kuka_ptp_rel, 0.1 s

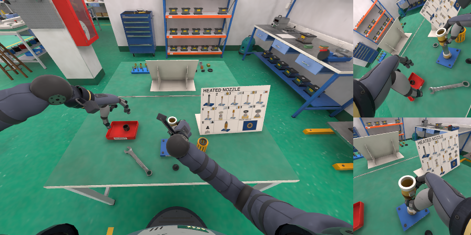R joints 22 5 -53 118 -24 -98 105, 494 16 197, 46 44 -77, 70 -71 1, 30, tips 16 23 124, 23 69 125, 6 68 125, -10 43 56, -22 41 51. L joints 84 74 -77 127 77 -63 26, 466 239 309, 0 0 -100, -87 49 0, 80, tips 15 1 125, 24 -94 126, 6 -94 125, -10 -41 67, -21 -39 60. Torso joints 775. Base. Head 0 48. Camera 129 0 685, 67 0 -74, 0 -100 0

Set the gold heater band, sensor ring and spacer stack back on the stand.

R: PTP_REL {A1 -0.44, A2 0.20, A3 -0.17, A4 -0.19, A5 -0.27, A6 0.52, A7 0.32}
R: GRIP(15.3)
